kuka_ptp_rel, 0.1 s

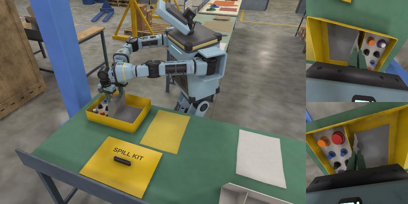R joints 96 19 -99 79 89 -79 12, 511 -85 159, -1 0 -100, -74 67 1, 5. L joints 97 -15 -104 10 -77 85 72, 620 38 199, 0 -1 -100, 74 -67 1, 3. Torso joints 507. Base. Camera 700 1193 996, -26 -76 -59, -94 34 -1

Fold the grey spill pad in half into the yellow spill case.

R: PTP_REL {A1 -0.13, A2 -0.09, A3 -0.08, A4 0.25, A5 -0.18, A6 0.16, A7 -0.13}
R: GRIP(3.7)
L: PTP_REL {A1 0.67, A2 2.88, A3 -0.86, A4 6.15, A5 0.53, A6 -0.97, A7 2.59}
L: GRIP(0.0)
